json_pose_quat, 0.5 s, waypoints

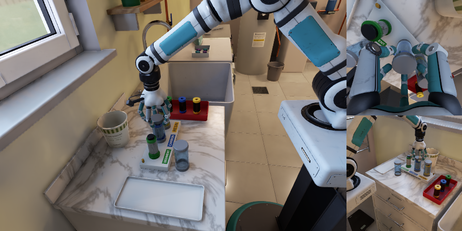R 651 -99 152, 0 0 -100, -27 -96 0, 66, tips 0 -41 146, 39 -13 146, 24 33 147, -24 33 147, -39 -13 146. Base. Camera 479 557 650, 12 -80 -59, -99 -9 -8
{"arm": {"position": [0.651, -0.099, 0.152], "rotation": [0.001, -0.990, 0.138, -0.001], "gripper": 0.066, "thumb": [0.000, -0.041, 0.146], "index": [0.039, -0.013, 0.146], "middle": [0.024, 0.033, 0.147], "ring": [-0.024, 0.033, 0.147], "little": [-0.039, -0.013, 0.146]}, "base": [0.000, 0.000, 0.000]}

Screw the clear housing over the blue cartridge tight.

{"arm": {"rotation": [0.001, -0.931, -0.365, 0.000], "index": [0.040, -0.013, 0.146], "little": [-0.039, -0.012, 0.147]}}
